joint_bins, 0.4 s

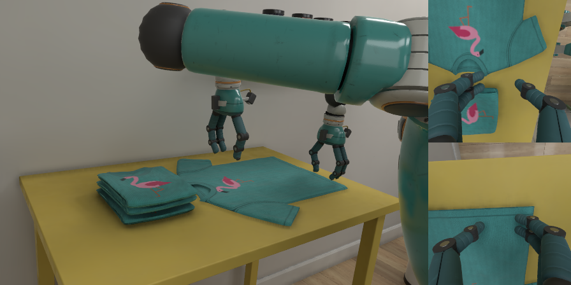R joints 96 61 -85 100 87 -72 -121, 503 -190 798, 0 0 -100, -100 -2 0, 52, tips 0 -35 145, 12 34 146, -12 34 146. L joints 96 68 -69 104 -83 85 -122, 494 196 907, -2 -8 -100, -100 -2 3, 52, tips 0 35 146, 12 -34 147, -12 -34 147. Torso joints 427. Base. Camera -169 693 1138, 80 -55 -25, -55 -83 7

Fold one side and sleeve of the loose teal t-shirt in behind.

129 129 129 129 128 127 128 105 128 128 128 128 128 128 128 128 128 146 122 109 127 125 127 133 105 128 128 128 128 128 128 128 128 128 127 128 128 128
